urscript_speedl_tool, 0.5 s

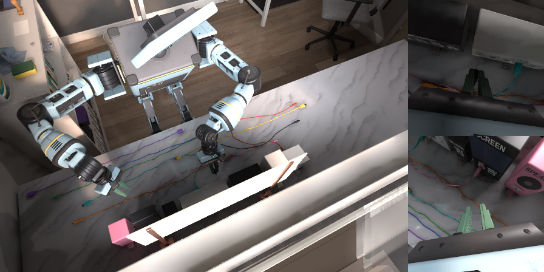R -333 971 294, 39 91 -14, -33 0 -94, 20. L 45 1012 401, 18 91 -38, -91 1 -41, 10. Base. Camera 1069, 0 87 50, 100 0 0

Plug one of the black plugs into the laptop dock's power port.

speedl(in_tool([0.000, 0.000, 0.000, 0.00, 0.00, 0.00]), a=5) # right
rq_move(209) # right
speedl(in_tool([0.009, 0.001, 0.016, -0.01, 0.01, -0.02]), a=5) # left
rq_move(254) # left
set_base([0.000, 0.000, 0.000])
